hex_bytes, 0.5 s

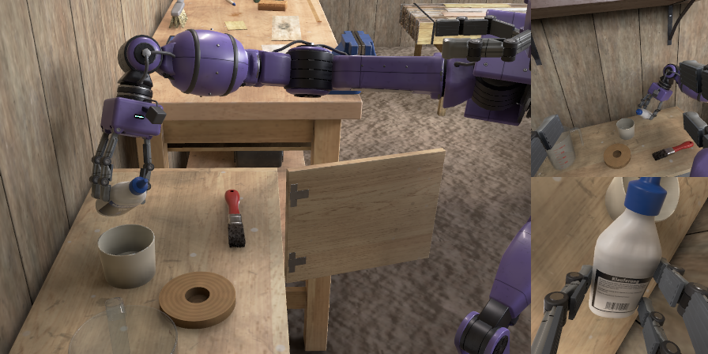R -262 538 936, -13 87 -48, -84 -35 -41, 62. L 212 185 726, -98 7 19, 19 -10 98, 128. Camera 1423, 0 48 88, 100 0 0

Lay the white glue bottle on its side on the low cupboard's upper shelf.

7CA8477DB6F2AFCB20976800800800800800800000
